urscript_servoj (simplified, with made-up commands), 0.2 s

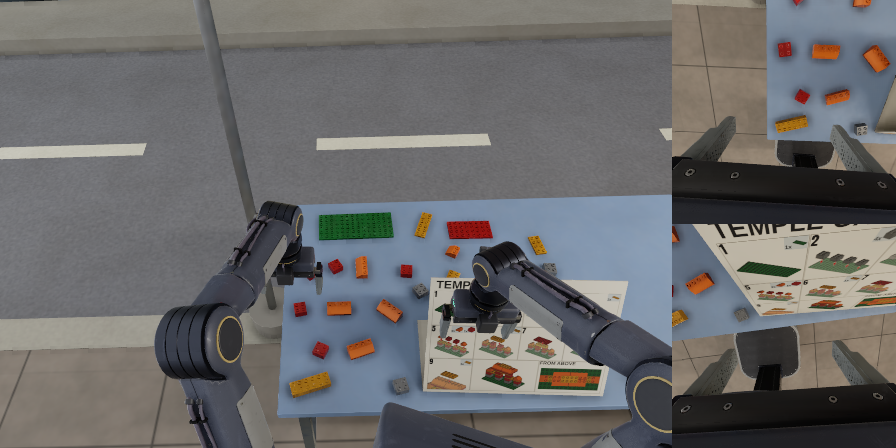R joints -14 17 4 102 -22 68 28, 417 -155 280, 0 0 -100, 0 -100 0, 110. L joints -6 31 0 80 -21 72 13, 525 220 262, 0 0 -100, 0 -100 0, 110. Torso joints 516. Base. Camera -61 84 1185, 64 4 -77, 3 -100 -2
right: servoj([-0.2459, 0.3043, 0.0704, 1.7821, -0.3811, 1.1955, 0.4807])
right: rq_move(0)
left: servoj([-0.0994, 0.5438, -0.0061, 1.4027, -0.3644, 1.2509, 0.2198])
left: rq_move(0)
set_torso([0.516])
set_base([0.000, 0.000, 0.0000])

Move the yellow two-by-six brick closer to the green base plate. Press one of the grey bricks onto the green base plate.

right: servoj([-0.2468, 0.3025, 0.0710, 1.7796, -0.3804, 1.1992, 0.4803])
left: servoj([-0.1006, 0.5427, -0.0060, 1.4002, -0.3640, 1.2541, 0.2195])
